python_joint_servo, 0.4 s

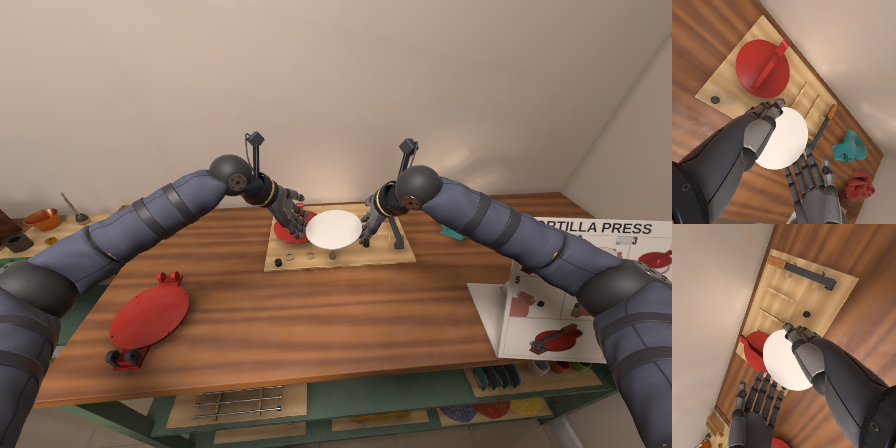R joints 72 35 -67 104 61 -66 159, 611 -10 206, 36 89 -29, 39 -43 -82, 30, tips 55 104 74, 27 143 97, 4 154 101, -18 145 97, -40 123 85. L joints 73 38 -66 95 81 -60 129, 617 32 205, 11 -95 -29, -49 -30 82, 29, tips 56 -104 74, 27 -143 97, 5 -153 102, -18 -145 98, -40 -123 85. Torso joints 701. Base. Head 0 40. Camera 135 -1 562, 76 0 -65, 0 -100 0
right.servo_j([1.263, 0.603, -1.171, 1.808, 1.062, -1.143, 2.776])
right.gripper.move(0.030)
right.move_thumb(0.055, 0.104, 0.074)
right.move_index(0.027, 0.143, 0.097)
right.move_middle(0.004, 0.154, 0.101)
right.move_ring(-0.018, 0.145, 0.097)
right.move_little(-0.040, 0.123, 0.085)
left.servo_j([1.277, 0.664, -1.159, 1.654, 1.412, -1.051, 2.258])
left.gripper.move(0.029)
left.move_thumb(0.056, -0.104, 0.074)
left.move_index(0.027, -0.143, 0.097)
left.move_middle(0.005, -0.153, 0.102)
left.move_ring(-0.018, -0.145, 0.098)
left.move_little(-0.040, -0.123, 0.085)
torso.move(0.701)
base.move(0.000, 0.000, 0.000)
head.move(0.000, 0.701)

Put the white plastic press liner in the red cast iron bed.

right.servo_j([1.260, 0.602, -1.170, 1.806, 1.062, -1.134, 2.773])
right.gripper.move(0.028)
right.move_thumb(0.055, 0.104, 0.075)
right.move_middle(0.005, 0.150, 0.105)
right.move_ring(-0.017, 0.145, 0.097)
right.move_little(-0.040, 0.123, 0.084)
left.servo_j([1.274, 0.663, -1.157, 1.652, 1.417, -1.046, 2.253])
left.gripper.move(0.028)
left.move_thumb(0.055, -0.104, 0.075)
left.move_middle(0.004, -0.150, 0.104)
left.move_ring(-0.017, -0.143, 0.098)
base.move(0.000, 0.000, 0.038)
head.move(-0.002, 0.702)
